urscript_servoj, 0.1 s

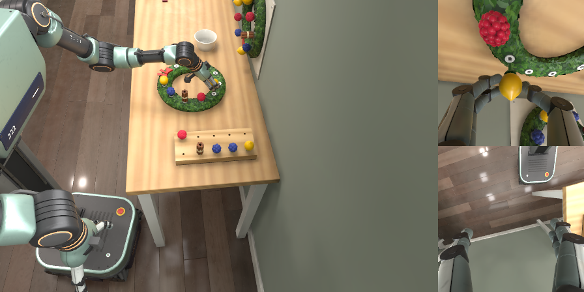R joints -14 144 126 -50 49 118, 397 -331 342, 0 0 -100, 0 100 0, 126, tips 0 -75 146, 12 74 147, -12 74 147. L joints 15 31 86 14 -71 -66, 596 500 108, 48 29 -83, -44 89 6, 30, tips 0 24 144, 12 -23 146, -12 -22 146. Torso joints 798. Base. Camera 644 -484 1048, 0 57 -82, 99 9 6
servoj([-0.2477, 2.5063, 2.2024, -0.8685, 0.8508, 2.0535]) # right
rq_move(0) # right
set_thumb([0.000, -0.075, 0.146]) # right
set_index([0.012, 0.074, 0.147]) # right
set_middle([-0.012, 0.074, 0.147]) # right
servoj([0.2567, 0.5418, 1.4941, 0.2388, -1.2426, -1.1467]) # left
rq_move(195) # left
set_thumb([0.000, 0.024, 0.144]) # left
set_index([0.012, -0.023, 0.146]) # left
set_middle([-0.012, -0.022, 0.146]) # left
set_torso([0.798])
set_base([0.000, 0.000, 0.0000])

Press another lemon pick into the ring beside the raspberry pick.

servoj([-0.2483, 2.5075, 2.2020, -0.8673, 0.8502, 2.0527]) # right
servoj([0.2518, 0.5250, 1.4640, 0.2209, -1.2090, -1.1503]) # left
rq_move(225) # left
set_thumb([0.000, -0.004, 0.132]) # left
set_index([0.012, 0.001, 0.138]) # left
set_middle([-0.012, -0.001, 0.138]) # left
set_base([0.000, 0.000, 0.0001])
